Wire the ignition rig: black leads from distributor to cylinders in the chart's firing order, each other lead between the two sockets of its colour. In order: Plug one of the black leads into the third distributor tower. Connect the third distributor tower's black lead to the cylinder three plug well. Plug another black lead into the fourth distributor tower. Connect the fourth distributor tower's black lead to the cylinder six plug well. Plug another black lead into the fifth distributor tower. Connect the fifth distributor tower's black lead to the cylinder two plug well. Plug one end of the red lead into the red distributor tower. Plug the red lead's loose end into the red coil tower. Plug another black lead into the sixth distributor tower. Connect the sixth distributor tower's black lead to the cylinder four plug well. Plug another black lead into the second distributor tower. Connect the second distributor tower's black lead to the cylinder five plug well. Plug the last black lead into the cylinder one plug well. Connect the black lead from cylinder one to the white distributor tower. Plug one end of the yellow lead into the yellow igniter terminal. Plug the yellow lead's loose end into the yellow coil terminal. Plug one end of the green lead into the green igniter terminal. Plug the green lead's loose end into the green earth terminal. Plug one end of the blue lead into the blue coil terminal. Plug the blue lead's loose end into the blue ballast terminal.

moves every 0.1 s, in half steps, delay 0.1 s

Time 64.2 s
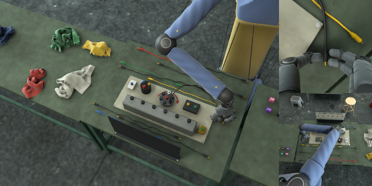C562 R600935426505600493599495510017t500479659i515519660m485519660e513814493

hold
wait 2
R505496502500502500500
R508498503500506500500
R509498505500510500500
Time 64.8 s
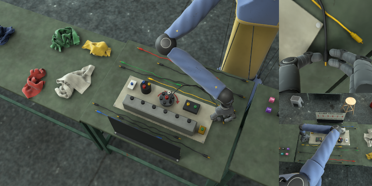C562 R600935426506600493599495509018t500479659i515520660m485520660e514814493

R509498505500512500500
R507500501500508500500
R504504498
R503506497
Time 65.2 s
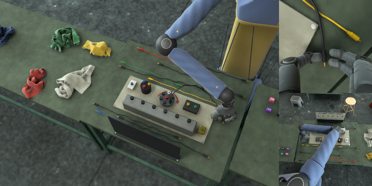C562 R601935426505600493600495502018t500479659i515520660m485520660e514816493

R505506496
R503498501
hold
hold
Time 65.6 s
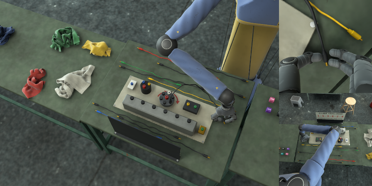C562 R601936426505600493600495502018t500479659i515520660m485520660e514816493

hold
hold
hold
hold
R503498503
